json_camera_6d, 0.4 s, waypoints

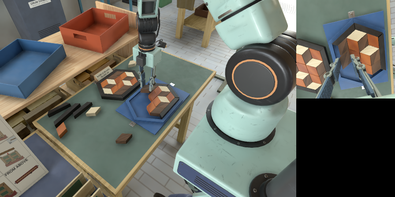R -4 -62 850, 0 70 71, 83 39 -39, 33. Base. Camera 1343, 0 -70 -71
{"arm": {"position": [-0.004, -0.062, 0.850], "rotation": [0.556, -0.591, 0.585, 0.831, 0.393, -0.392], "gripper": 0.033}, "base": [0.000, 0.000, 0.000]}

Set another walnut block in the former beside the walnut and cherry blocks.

{"arm": {"position": [-0.011, -0.059, 0.848], "rotation": [0.598, -0.564, 0.569, 0.801, 0.427, -0.419], "gripper": 0.029}, "base": [0.000, 0.000, 0.000]}
